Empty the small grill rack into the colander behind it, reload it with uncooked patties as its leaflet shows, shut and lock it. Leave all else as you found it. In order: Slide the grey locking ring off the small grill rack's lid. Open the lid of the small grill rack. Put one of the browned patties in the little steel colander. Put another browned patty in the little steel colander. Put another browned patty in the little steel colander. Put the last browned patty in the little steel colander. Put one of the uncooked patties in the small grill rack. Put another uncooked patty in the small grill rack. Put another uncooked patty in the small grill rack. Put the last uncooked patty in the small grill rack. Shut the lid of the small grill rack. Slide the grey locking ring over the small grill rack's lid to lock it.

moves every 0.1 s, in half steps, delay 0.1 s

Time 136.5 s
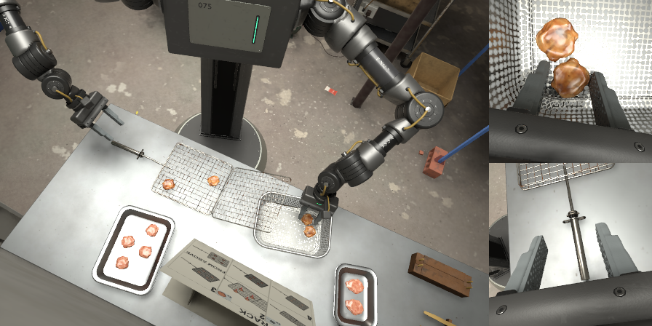C564 R423756394564571471460500409053e350674461 L582781330486593466408500538043e641689382

L491380510
L470402531499506503500
L446426552495510504500
L426460571494514507500
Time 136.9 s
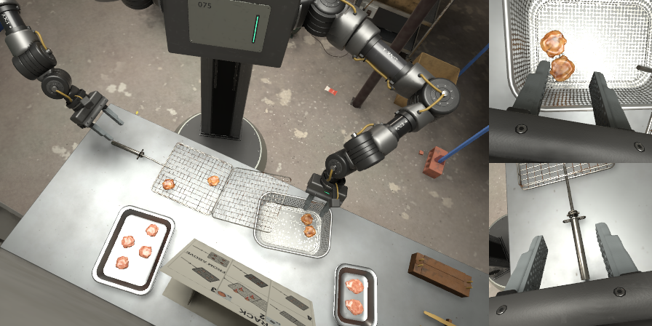C564 R423756394564571471460500409053e350674460 L580758332484592465408500540043e644677383

L415482581494514507500
L408498584494516507500e464508463
L405502578492516508500
L400506570492518508500
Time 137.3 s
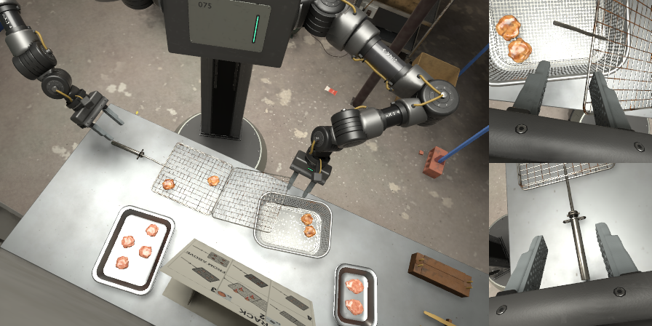C564 R423756394564571471460500409053e350674460 L564753347477590462413498549043e640677379

L393508560491518508500
L387512545491518508500
L382516534491518508500e388534438
L378518520491518508500e390538448
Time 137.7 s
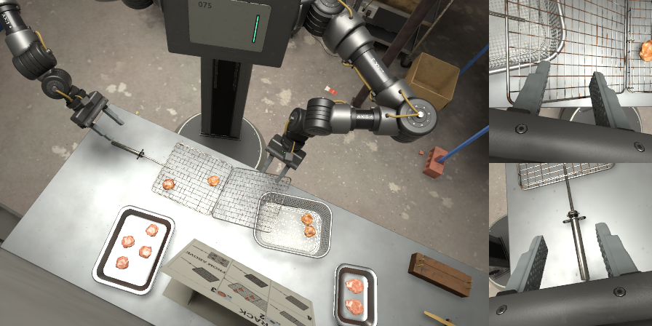C564 R423756394564571471460500409053e350674460 L547754358469586460418497557043e624682367

L378520510491518508500e399544463
L379522498492518508500
L381522493491518508500
L382522488491518508500
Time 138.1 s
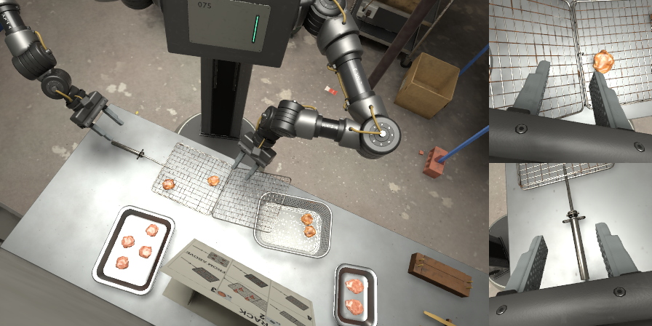C564 R423756394564571471460500409053e350674460 L523758361460582459426497567043e603690359

L381524486491516508500
L380524485491516508500e440558507
L381524486491516508503
L382522488491518510500
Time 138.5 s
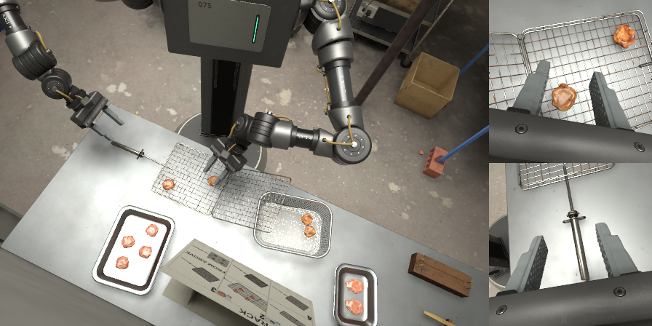C564 R423756394564571471460500409053e350674460 L496764359450577460435498576043e590703359

L381524493491518510506
L383528503490518511500
L392528512489518509500
L429518511
